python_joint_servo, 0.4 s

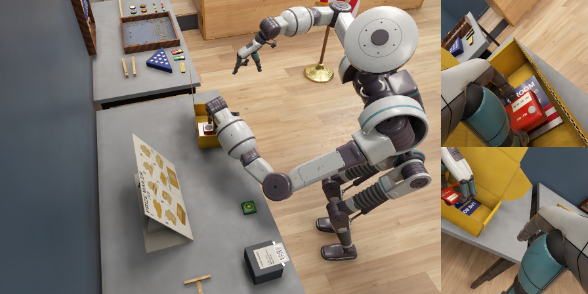R joints 65 91 -28 124 78 -61 28, 611 -435 205, 0 0 -100, 99 17 0, 83, tips 21 -14 152, 22 124 154, 8 54 93. L joints 88 13 -53 86 63 -75 -28, 778 -150 56, 13 2 -99, -16 99 0, 52, tips 22 -20 153, 30 -93 155, 6 -93 154. Torso joints 379. Base. Camera 675 1175 1303, 4 -69 -72, -100 -3 -2
right.servo_j([1.130, 1.589, -0.482, 2.163, 1.361, -1.058, 0.480])
right.gripper.move(0.083)
right.move_thumb(0.021, -0.014, 0.152)
right.move_index(0.022, 0.124, 0.154)
right.move_middle(0.008, 0.054, 0.093)
left.servo_j([1.532, 0.222, -0.923, 1.501, 1.097, -1.318, -0.487])
left.gripper.move(0.052)
left.move_thumb(0.022, -0.020, 0.153)
left.move_index(0.030, -0.093, 0.155)
left.move_middle(0.006, -0.093, 0.154)
torso.move(0.379)
base.move(0.000, 0.000, 0.000)

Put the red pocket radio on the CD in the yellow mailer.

right.move_index(0.022, 0.129, 0.152)
right.move_middle(0.008, 0.055, 0.094)
left.servo_j([1.517, 0.228, -0.941, 1.492, 1.092, -1.285, -0.498])
left.gripper.move(0.037)
left.move_thumb(0.024, -0.045, 0.149)
left.move_index(0.030, -0.077, 0.152)
left.move_middle(0.006, -0.084, 0.152)
